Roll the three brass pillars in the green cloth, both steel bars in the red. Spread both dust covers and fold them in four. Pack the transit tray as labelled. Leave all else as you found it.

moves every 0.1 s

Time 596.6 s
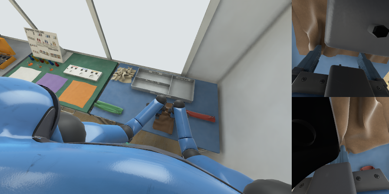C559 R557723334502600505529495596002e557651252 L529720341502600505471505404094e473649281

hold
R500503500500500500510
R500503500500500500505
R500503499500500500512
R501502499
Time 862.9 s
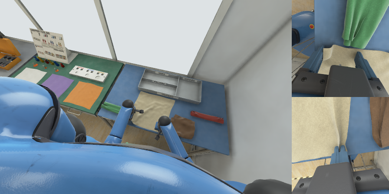C559 R531725303500600500596500471002e557653229 L473724332500600500529500596080e453653255

L498496495
L497492495500504500500
L496489496500507500492
L495486499500510500500
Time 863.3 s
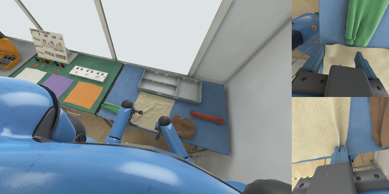C559 R531725304500600500596500471002e557654229 L472721330500600500535500594080e452653253

L494484501500513500486
L494482502500514501500
L495481503500515501480
L495481504500516500500
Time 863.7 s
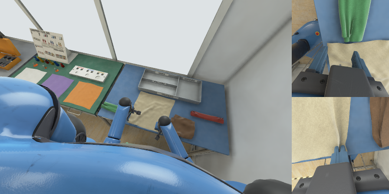C559 R531725304500600500596500471002e557654229 L469713331500600500554500584059e453653252

L494482504500515500494
L495484503500513500500
L496487503500511500500
L497491502500508500500
